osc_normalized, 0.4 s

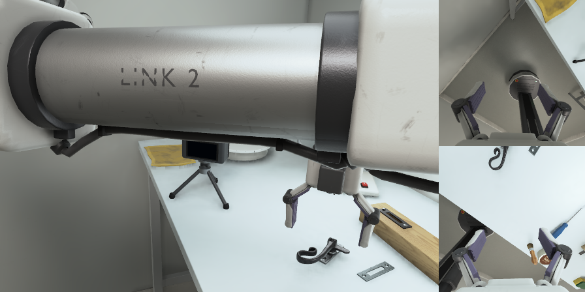R 395 -512 187, 0 0 -100, 0 -100 0, 96. L 680 247 240, 0 0 -100, 0 -100 0, 96. Camera -97 -555 495, 85 39 -35, 42 -90 3

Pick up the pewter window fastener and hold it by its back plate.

[0.076, -0.008, -0.008, 0.002, 0.002, -0.015, -0.94, -0.009, -0.075, -0.004, -0.067, -0.066, -0.056, -1.00]
